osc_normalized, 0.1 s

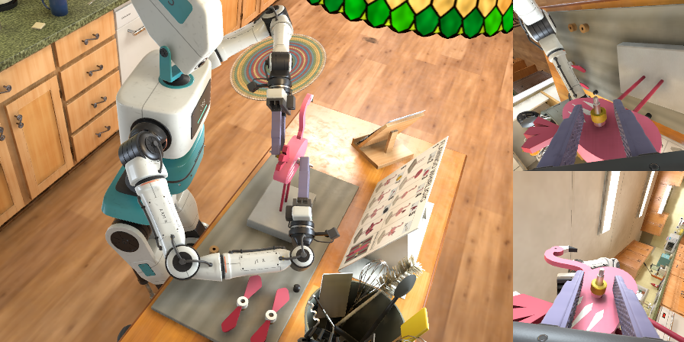R 478 -128 230, -14 87 47, 11 48 -87, 44. L 396 -100 235, 17 -72 -67, 16 69 -71, 45. Base. Camera 480 -1230 1148, -9 75 -66, 98 20 9

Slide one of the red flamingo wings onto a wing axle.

[0.008, -0.034, -0.020, -0.023, 0.007, -0.022, 0.31, -0.010, 0.028, 0.028, 0.000, 0.000, 0.000, 0.30, 0.000, 0.000, 0.000]
